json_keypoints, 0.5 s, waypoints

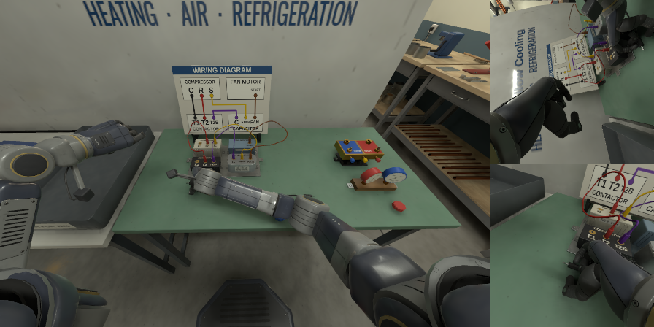R 506 213 -4, -2 45 -89, 100 4 0, 16, tips 17 25 106, 17 69 107, 6 43 74, -10 40 66, -22 39 59. L 520 357 233, 77 30 -57, -43 89 -12, 15, tips 17 -26 107, 17 -68 108, 6 -44 74, -10 -40 66, -22 -39 59. Base. Camera 112 0 570, 67 -2 -74, -2 -100 0
{"right": {"points": [507.9, 158.8, 103.6, 487.5, 211.9, -3.6, 523.9, 213.4, -3.6], "thumb": [17.2, 24.9, 105.9], "index": [17.0, 69.3, 107.4], "middle": [5.9, 43.3, 74.0], "ring": [-9.6, 40.1, 65.9], "little": [-21.5, 39.1, 59.3]}, "left": {"points": [428.1, 321.9, 301.4, 512.6, 373.0, 231.0, 527.8, 341.6, 235.1], "thumb": [17.3, -25.6, 106.8], "index": [17.1, -67.7, 108.3], "middle": [6.5, -43.8, 74.0], "ring": [-9.8, -40.0, 66.3], "little": [-21.7, -39.0, 59.4]}, "base": [0.0, 0.0, 0.000]}

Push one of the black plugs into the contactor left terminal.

{"right": {"points": [507.9, 158.9, 102.0, 491.7, 212.0, -5.3, 519.4, 213.2, -5.3], "thumb": [17.2, 28.9, 105.9], "index": [18.4, 61.1, 107.6], "middle": [5.8, 43.4, 73.6], "ring": [-9.6, 40.5, 65.6], "little": [-21.4, 39.1, 59.3]}, "left": {"points": [428.3, 322.0, 301.3, 512.8, 373.1, 230.9, 527.9, 341.8, 235.0], "thumb": [17.1, -25.7, 107.0], "index": [16.8, -67.6, 108.2], "middle": [6.5, -43.8, 74.1], "ring": [-9.8, -40.0, 66.4], "little": [-21.6, -38.9, 59.3]}, "base": [0.0, -0.1, 0.000]}
